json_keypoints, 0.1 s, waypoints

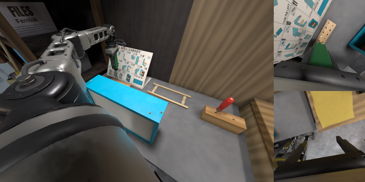R 359 -329 338, 0 -1 -100, 26 -97 1, 110. L 381 666 214, 1 2 -100, -80 -60 -2, 42. Base. Head 50 44. Camera 93 63 543, 46 55 -70, 77 -64 0
{"right": {"points": [358.6, -328.3, 457.8, 342.0, -266.6, 337.3, 375.4, -391.9, 338.3]}, "left": {"points": [379.4, 663.7, 334.4, 355.9, 647.2, 213.9, 405.5, 684.0, 215.0]}, "base": [0.0, 0.0, 0.000], "head": [0.871, 0.769]}

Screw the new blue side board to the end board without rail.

{"right": {"points": [358.5, -328.7, 457.6, 341.9, -266.9, 337.2, 375.3, -392.2, 338.1]}, "left": {"points": [386.4, 649.7, 329.6, 366.9, 634.6, 209.4, 408.2, 665.3, 209.8]}, "head": [0.865, 0.768]}
